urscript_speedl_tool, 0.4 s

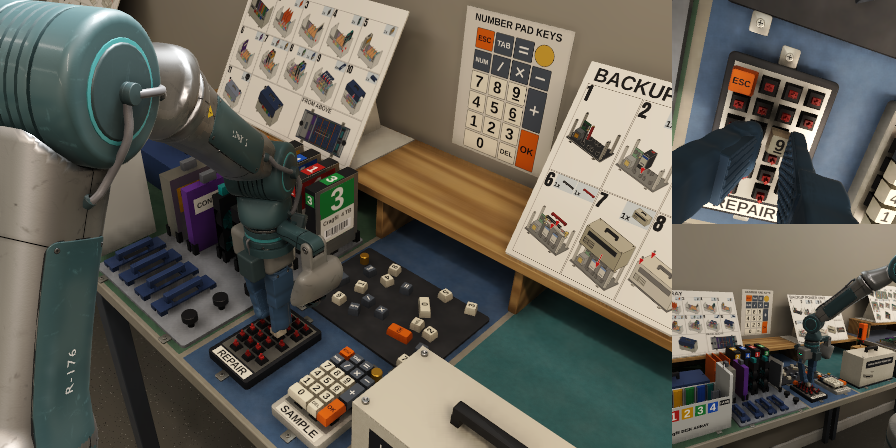R -85 644 693, 4 100 -3, 70 -5 -71, 17. Base. Camera 699, 0 57 82, 100 0 0

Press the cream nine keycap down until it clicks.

speedl(in_tool([-0.002, -0.012, 0.031, 0.04, 0.00, 0.00]), a=5)
rq_move(206)
set_base([0.000, 0.000, 0.000])
